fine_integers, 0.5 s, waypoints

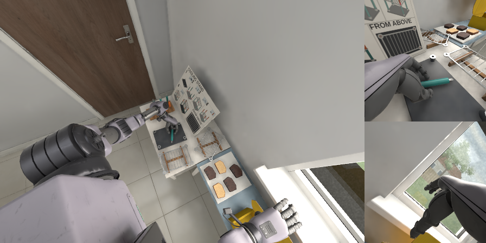R 427 -211 1128, 62 -24 -74, 75 -7 65, 96, tips 15 -12 123, 26 105 124, 5 106 125, -16 106 122, -40 102 103. L 331 380 806, -37 -42 -83, -87 47 15, 15, tips 15 -25 124, 22 -67 126, 5 -44 74, -11 -40 66, -27 -38 60. Base. Head 55 65. Camera 195 50 1722, 24 35 -90, 82 -57 0
42662,-21095,112824,18729,15988,4500,9600,1502,-1206,12306,2592,10542,12444,500,10634,12532,-1610,10619,12174,-3972,10203,10318,33143,38020,80584,13655,-21656,2229,1519,1478,-2528,12433,2226,-6712,12573,500,-4383,7438,-1130,-3994,6568,-2703,-3756,5958,0,0,0,9664,11269

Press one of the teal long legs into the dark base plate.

42657,-21104,112824,18729,15988,4499,9600,1499,-1201,12307,2592,10539,12445,500,10631,12533,-1610,10615,12175,-3972,10200,10320,33374,37714,80624,14138,-21373,2396,471,1483,-3232,12434,2100,-5846,12580,500,-4387,7368,-1149,-3992,6578,-2705,-3755,5967,-7,-2,0,9634,11272
